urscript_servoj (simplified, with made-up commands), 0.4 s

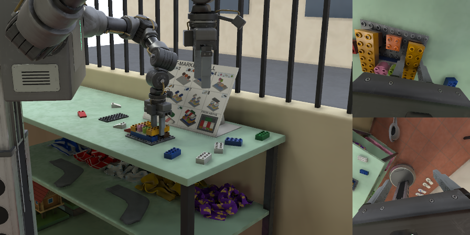R joints 132 40 -116 117 -78 29 163, 459 -292 364, 0 0 -100, 0 -100 0, 110. L joints 80 49 -112 121 -68 -20 19, 382 317 38, 0 0 -100, 63 -77 0, 31. Torso joints 765. Base. Camera 301 -1313 560, 9 96 -27, 100 -9 0
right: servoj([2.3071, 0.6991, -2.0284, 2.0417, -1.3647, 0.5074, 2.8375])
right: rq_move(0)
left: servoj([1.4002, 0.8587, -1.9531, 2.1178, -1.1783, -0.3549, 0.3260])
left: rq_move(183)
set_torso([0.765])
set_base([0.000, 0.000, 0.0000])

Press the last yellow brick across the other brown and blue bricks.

right: servoj([2.3020, 0.6903, -2.0301, 2.0297, -1.3641, 0.5081, 2.8332])
left: servoj([1.3556, 0.8542, -1.9558, 2.0674, -1.1401, -0.3755, 0.2731])
left: rq_move(255)
set_base([0.000, 0.000, -0.0001])
